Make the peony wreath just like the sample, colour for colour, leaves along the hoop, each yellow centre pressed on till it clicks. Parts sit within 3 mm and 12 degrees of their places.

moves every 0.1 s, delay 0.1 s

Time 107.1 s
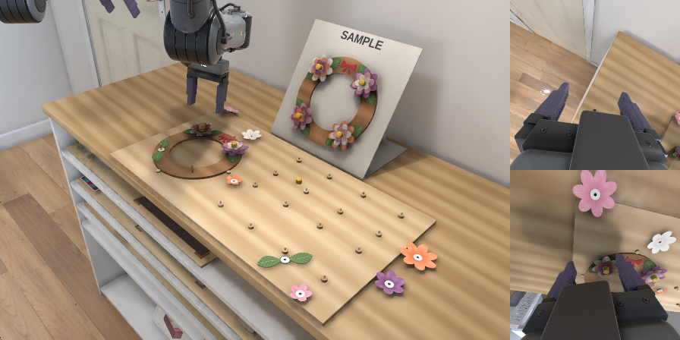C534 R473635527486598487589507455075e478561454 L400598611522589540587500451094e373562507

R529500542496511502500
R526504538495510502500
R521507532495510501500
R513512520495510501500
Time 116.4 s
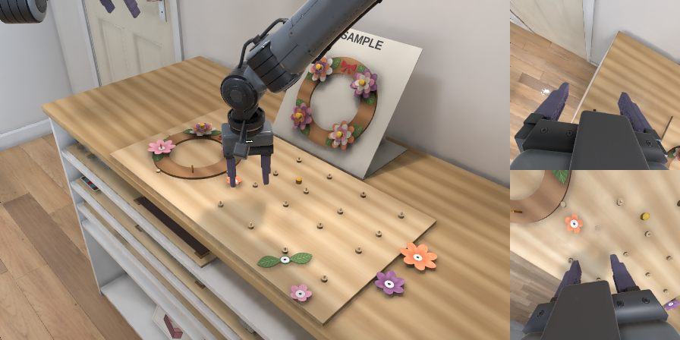C534 R504635436503600507599496513056e552511401 L400598611522589539587500451094e373562508

R540500466499491500500
R539500465499491500500
R538500466499491500500
R539500466499491500500
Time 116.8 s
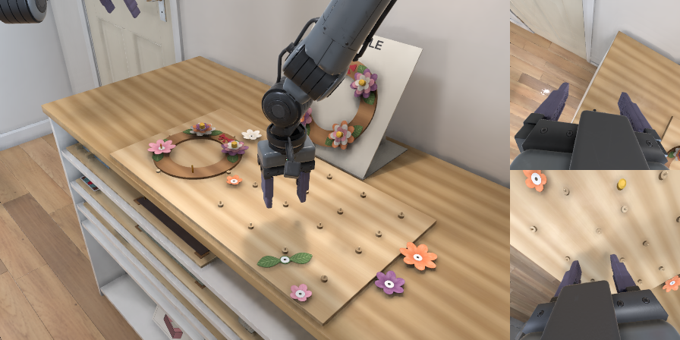C534 R522635420502600505596497527056e553499395 L400598611522589539587500451094e373562508

R539500466498491500500
R539500466498490500500
R539500466499490500500
R539500465499491500500
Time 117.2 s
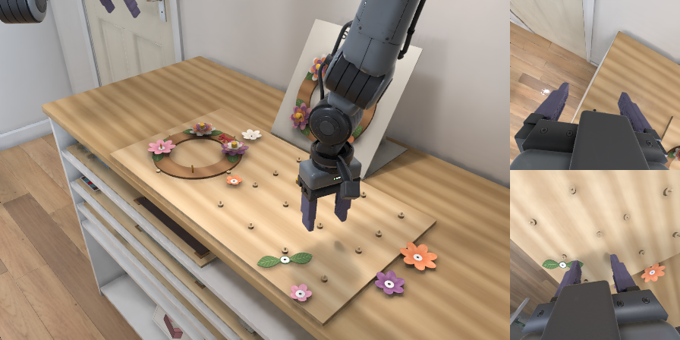C534 R539635405501600503591498541056e553492392 L400598611522589539587500451094e373562508

R538500466499491500500
R538502467499491500500
R535505470499491500500
R528509475498491500500
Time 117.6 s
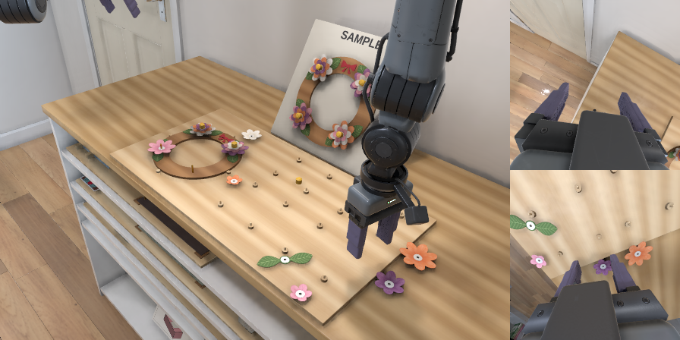C534 R556636390500600502584499554056e553491391 L400598611522589539587500451094e373562508

R519513483498492500500
R511514491499494500500
R505511496500496500500
R501507498500497500500e501508506
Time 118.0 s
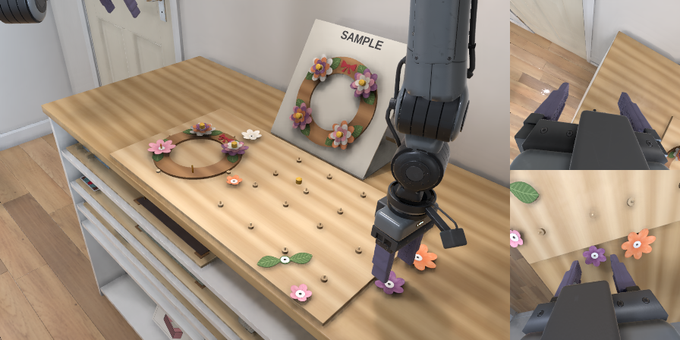C534 R562642385500600501579500562056e552497393 L400598611522589540587500451094e373563508

R500504499
hold
hold
hold
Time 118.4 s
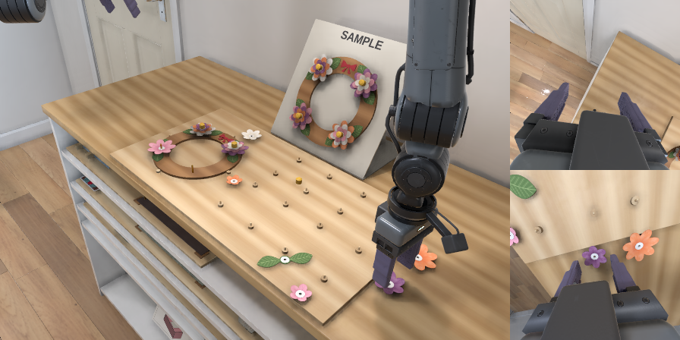C534 R562643385500600500578500563056e553498394 L400598611522589539587500451094e373562508

hold
R499507499
R499513499500499500500
R498514500
R500511499
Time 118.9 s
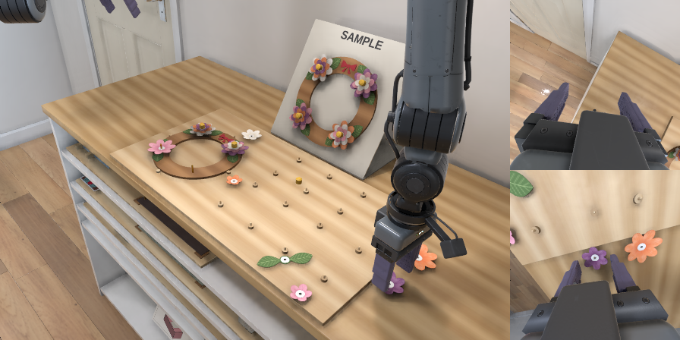C534 R561647385499600501577500563056e552503395 L400598611522589540587500451094e373562508

R500508500
R500505500
hold
hold
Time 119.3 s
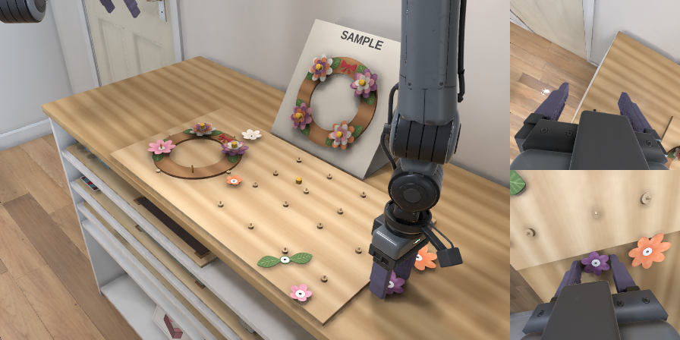C534 R561650385499600501577500563056e551505396 L400598611522589540587500451094e373562508

R501500500499500499489
hold
R500500500500500500500
hold
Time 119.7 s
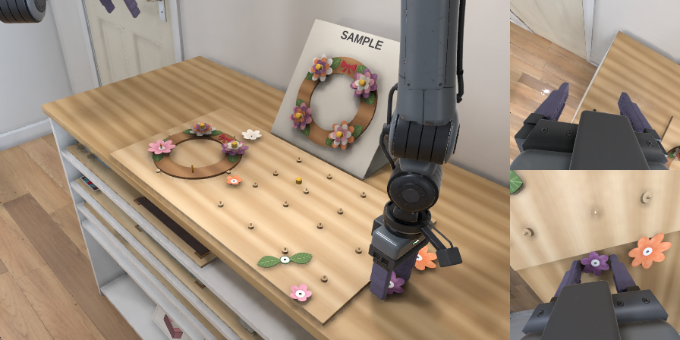C534 R561650385500600500577500563050e552505396 L400598611522589540587500451094e373562508

R500500500
hold
hold
R500493500
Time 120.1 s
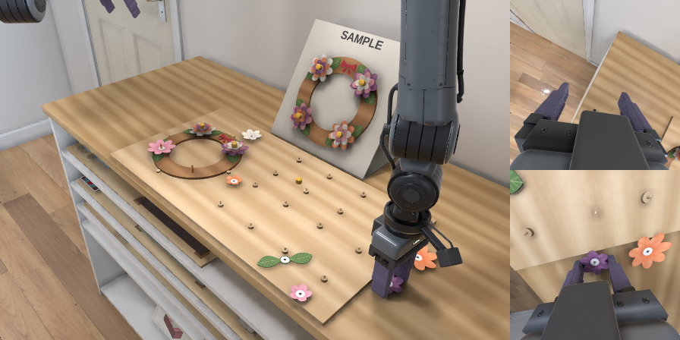C534 R561650385500600500577500563048e552505396 L400598611522589540587500451094e373562508

R499484500500501500500
R497476503500504500500
R491471508500507500500
R480473518500510501500
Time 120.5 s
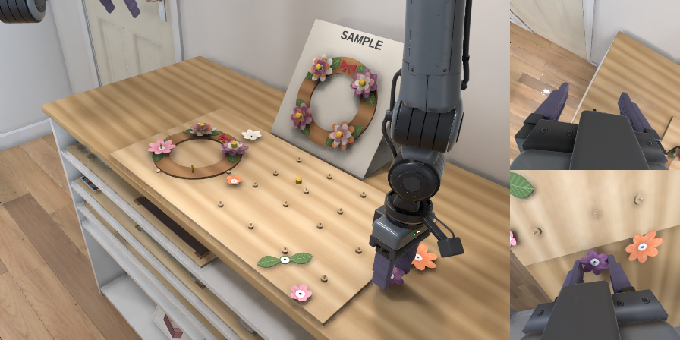C534 R560642386500600500580500560048e553495393 L400598611522589539587500451094e373562508

R469480527500513501500
R462490534500514500500
R461497535500513500500
R460500535500513501500
